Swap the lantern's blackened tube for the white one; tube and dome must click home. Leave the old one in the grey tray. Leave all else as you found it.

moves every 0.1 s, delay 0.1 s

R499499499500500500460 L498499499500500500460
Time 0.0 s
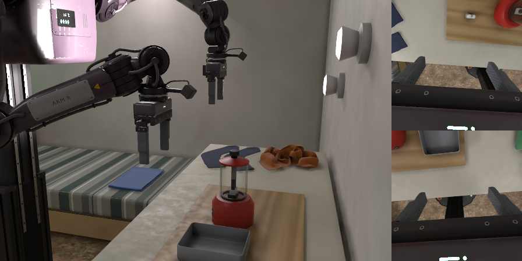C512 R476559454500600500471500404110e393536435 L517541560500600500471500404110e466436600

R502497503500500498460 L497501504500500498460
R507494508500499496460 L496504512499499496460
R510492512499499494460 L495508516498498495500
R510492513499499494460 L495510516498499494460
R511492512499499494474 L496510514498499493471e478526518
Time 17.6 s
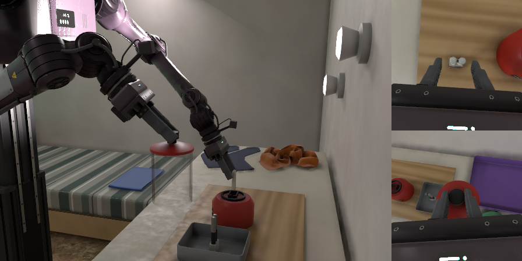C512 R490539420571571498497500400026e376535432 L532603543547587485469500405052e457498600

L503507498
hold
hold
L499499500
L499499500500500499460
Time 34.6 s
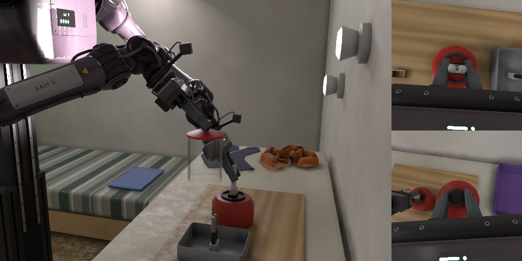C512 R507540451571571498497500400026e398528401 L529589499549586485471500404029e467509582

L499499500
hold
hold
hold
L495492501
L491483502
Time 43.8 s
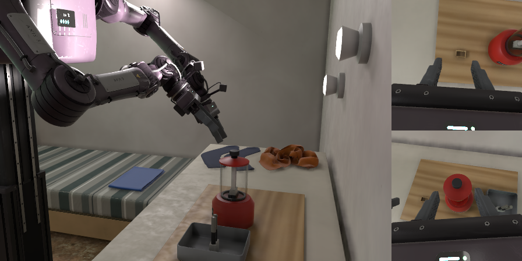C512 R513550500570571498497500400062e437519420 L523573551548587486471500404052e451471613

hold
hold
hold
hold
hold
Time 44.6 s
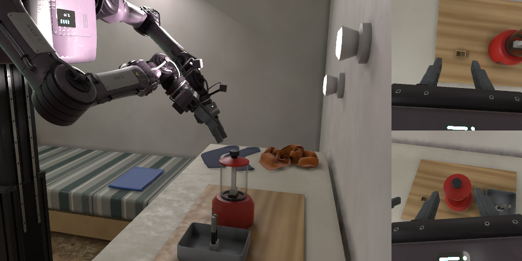C512 R513549500570571498497500400062e437519419 L523573551548587486471500404052e451471613

done
